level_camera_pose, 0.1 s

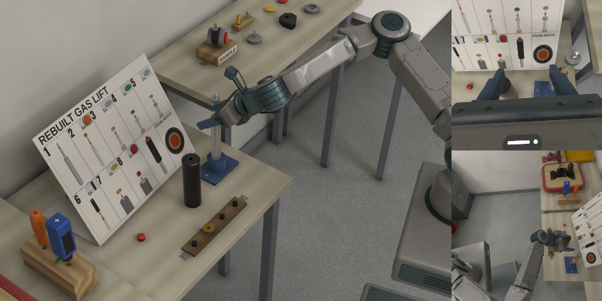R -40 1087 1345, -68 63 39, 49 -2 87, 71. Camera 1355, 0 67 74, 100 0 0
R490772586432563539549498587071

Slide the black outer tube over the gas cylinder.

R485780579433562541551498586074
